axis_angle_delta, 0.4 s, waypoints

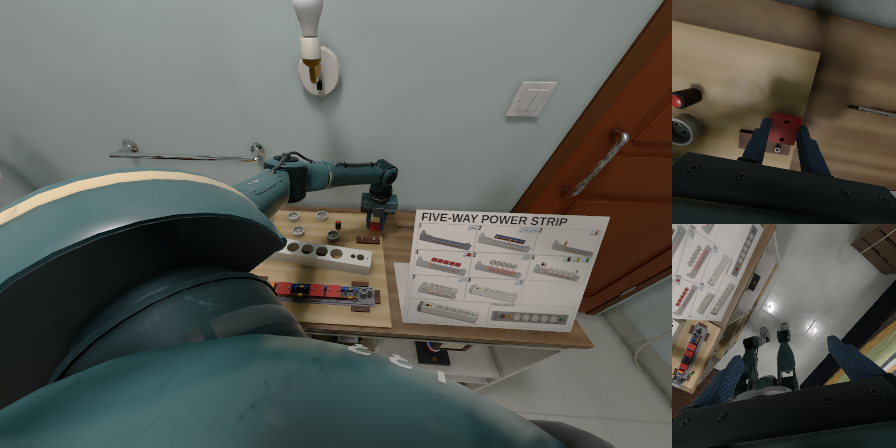R 368 -196 437, 0 0 -100, 0 -100 0, 110. L 561 375 50, 0 0 -100, 66 -75 0, 35. Base. Head 47 45. Camera 85 60 601, 48 52 -70, 73 -68 0

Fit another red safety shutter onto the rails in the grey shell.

right position: 0.0 0.0 0.0
left position: -6.7 -3.2 3.6; rotation: -0.02 0.00 -1.00 24.6; gripper: 0.0
base: 0.0 0.0 0.0
